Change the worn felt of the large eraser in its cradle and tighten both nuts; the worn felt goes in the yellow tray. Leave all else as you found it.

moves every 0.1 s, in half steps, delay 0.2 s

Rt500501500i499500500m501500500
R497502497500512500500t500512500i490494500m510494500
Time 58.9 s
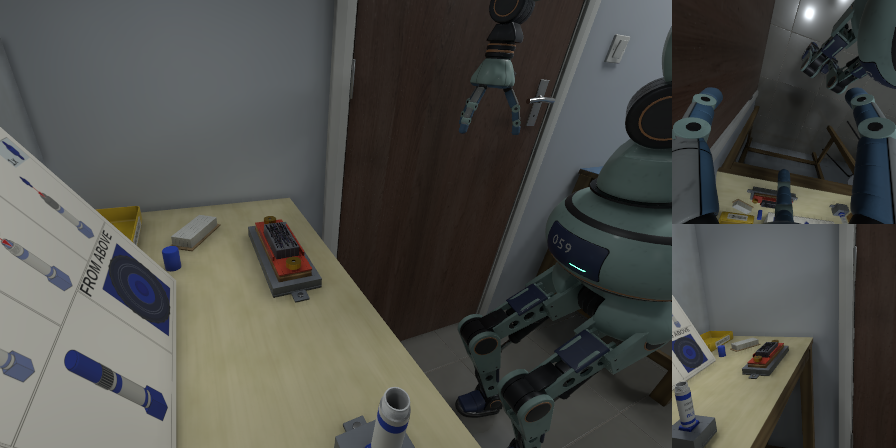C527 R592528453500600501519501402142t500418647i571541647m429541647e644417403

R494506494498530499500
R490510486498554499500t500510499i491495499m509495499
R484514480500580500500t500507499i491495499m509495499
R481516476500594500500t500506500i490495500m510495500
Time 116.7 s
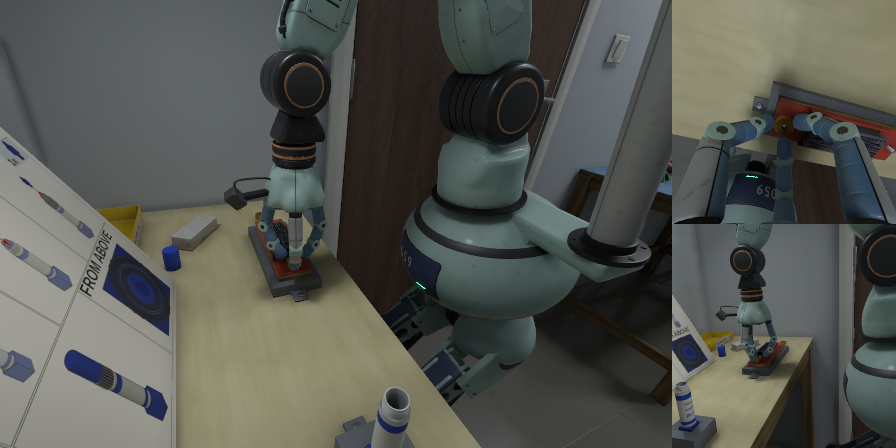C527 R486568354500600500483500599026t500479646i518510646m481511647e520427369

R500512500503610499500
R500510500503568499500
R500504500500522500500i501502501
hold
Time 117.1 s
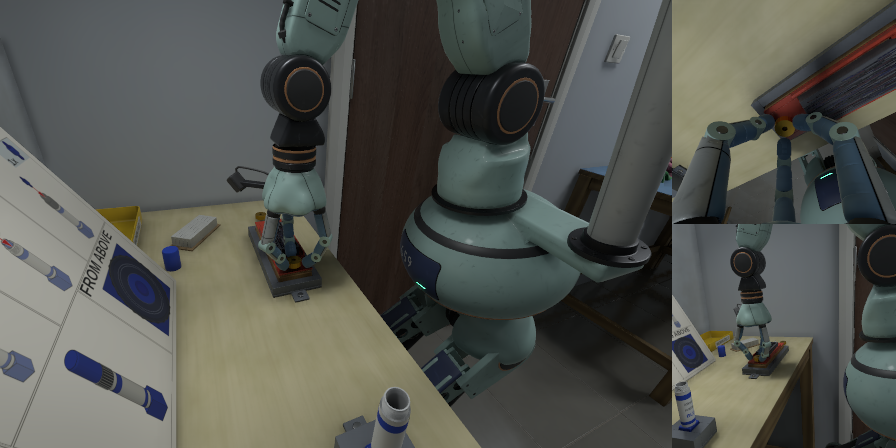C527 R486569354500600500572500569026t500479646i518509646m481511647e518428369

Ri501504502
Rt500504501i502503502m504497500
Ri502503501
R502504501500494500500t500504500m504497500
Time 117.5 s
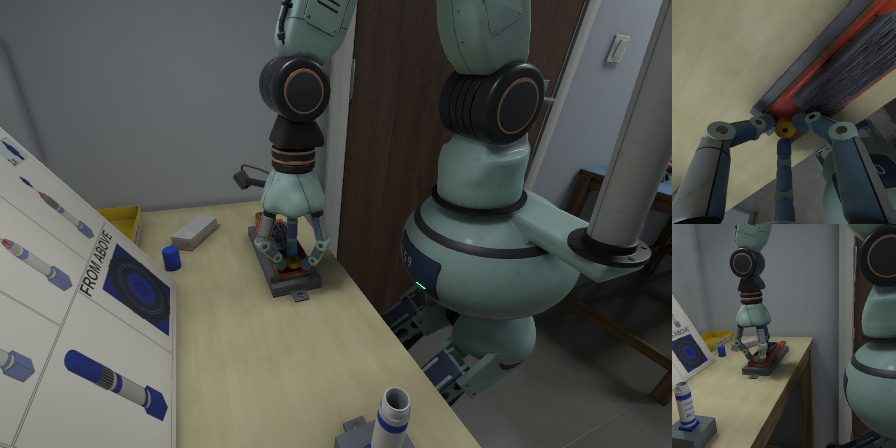C527 R486570354500600500579500562025t500479646i518508646m482511647e518428368

R502504501500484500500t500501499i497500500m503499499
R501502503498470499500t500504497i493497498m507497496
R501502503498436499500t500508496i490494496m511495494
R499504502498400499500
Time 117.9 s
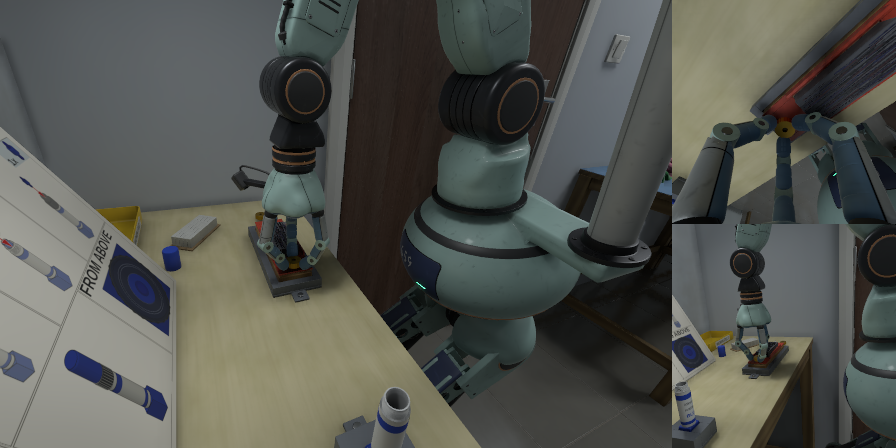C527 R486570354500600501574500568021t500482647i517509646m484509647e518428368

R500502500500384500500i493494496
R500502500500382500500m512497495
R500502500498382499500i493493496
R500502500498384499500
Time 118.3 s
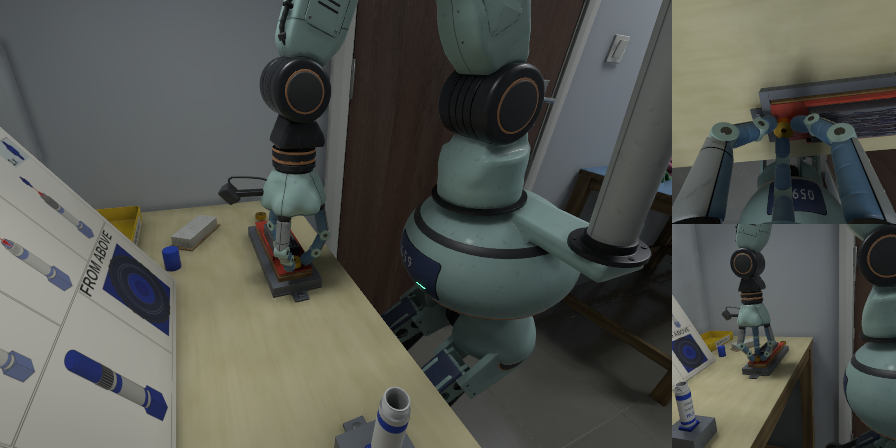C527 R486570354500600501511499599020t500482646i515509645m484508646e518428369

R500502500500386500500
R500502500500386500500
R500502500498386499500
R499502502498382499500
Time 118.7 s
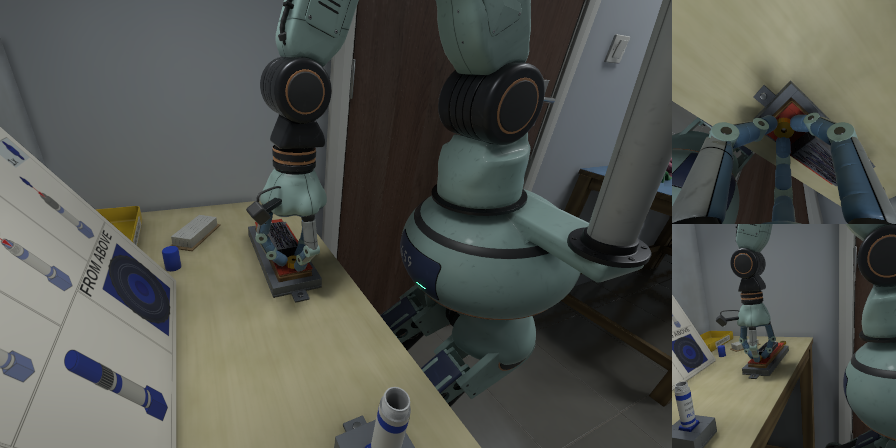C527 R486570354500600500431499573020t500482646i516508645m484508646e518428369

R500502500500382500500
R500502500500384500500
R500502500500386500500
R500502500500386500500
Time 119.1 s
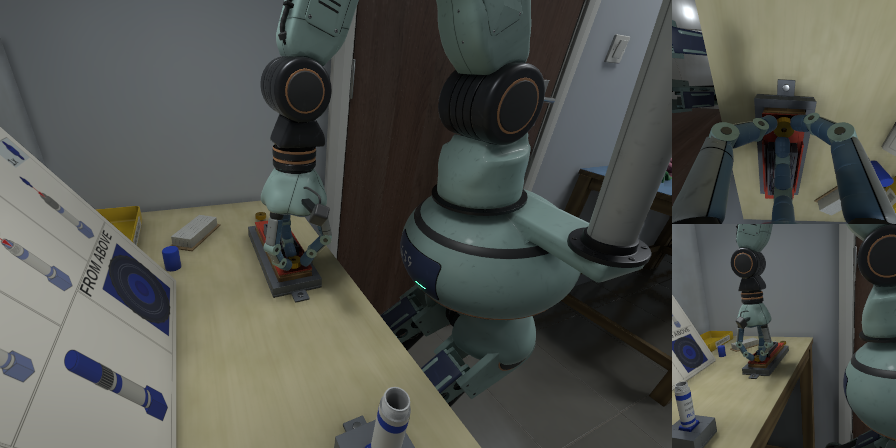C527 R486570354500600500400500493019t500482646i516508645m484507646e518428369

R500502500498386499500
R500502500498384499500
R500502500500386500500i492493496m511497495
R500502500500384500500
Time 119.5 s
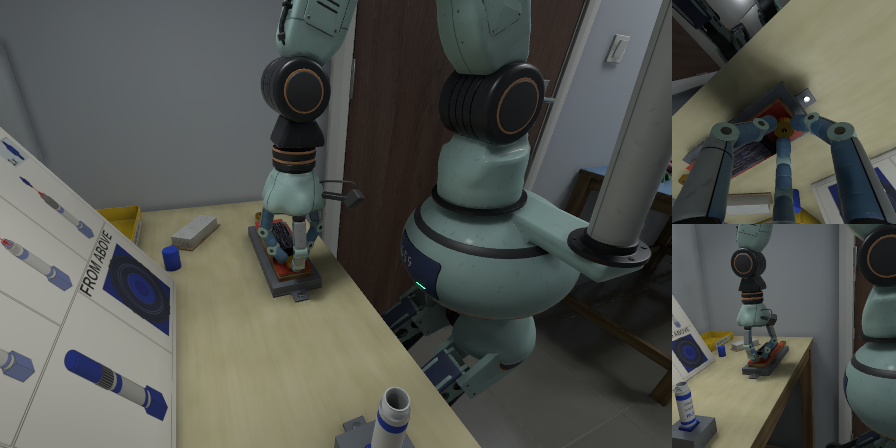C527 R486570354500600500432500427020t500482646i516508645m485508646e518428369

R500502500500382500500
R502502501500384500500
R502502501500384500500
R500500500500384500500
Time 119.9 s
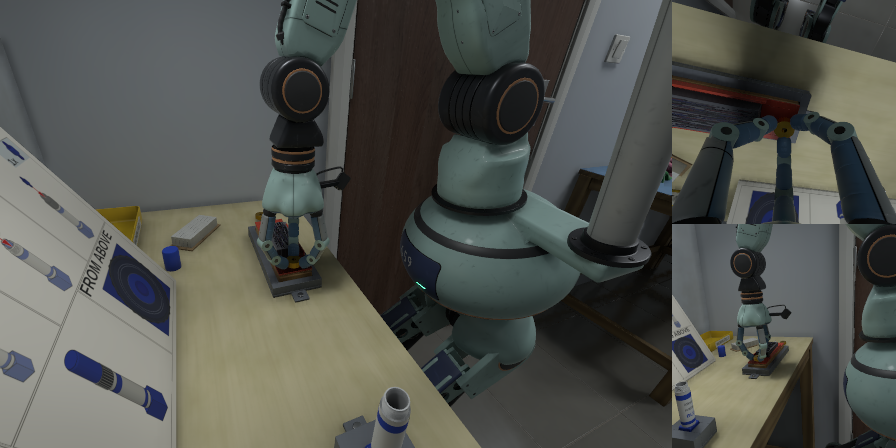C527 R486570354500600500511500401020t500482646i517508646m485509646e518428369

R500500500499386502500
R502502501499394502500
R501502503500434500500
hold
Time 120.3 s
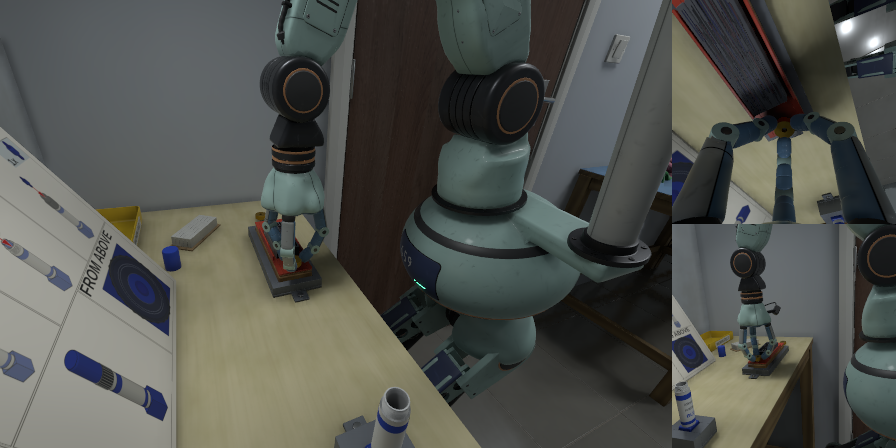C527 R486570354500600500584500445020t500482646i517507646m485509646e518428369

hold
R500502500500500500500
Rt500506498i494495497m508496497
R499500502500504500500t500502499i498498499m503499499
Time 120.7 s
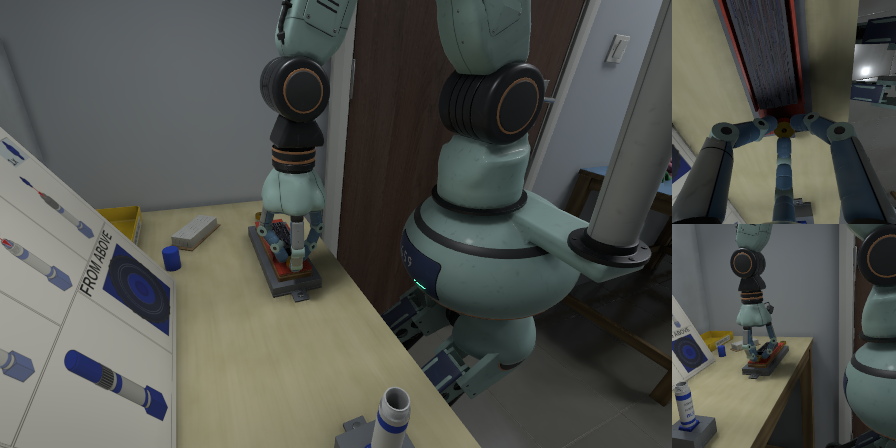C527 R486570354500600500596500472020t500482646i516507646m485509646e518428369

R499500502500508500500t500499500i501501500m499501500
R500498500500522500500t500498500i502501500m499501500
R500496500500542500500
R500494500500572500500
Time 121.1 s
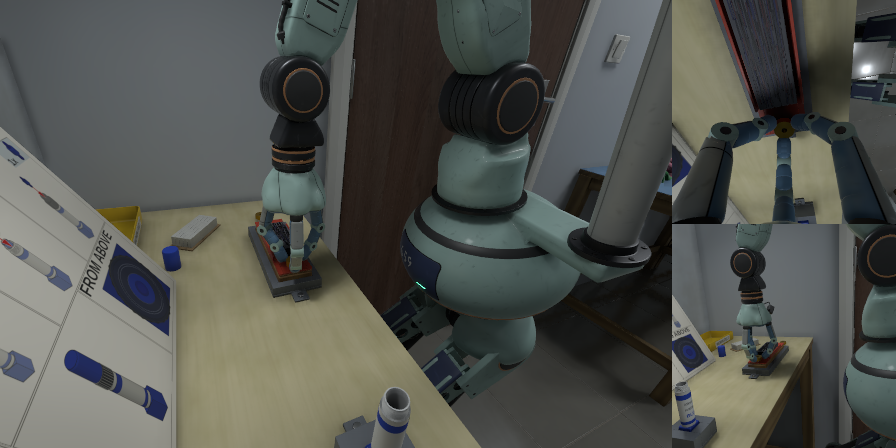C527 R486569354500600500595500470022t500481646i517508646m483510647e518428369

R500494500500596500500
R500496500500606500500i499500500m499500500
R500498500501608498500t500499500i500501501
R500500500501608498500
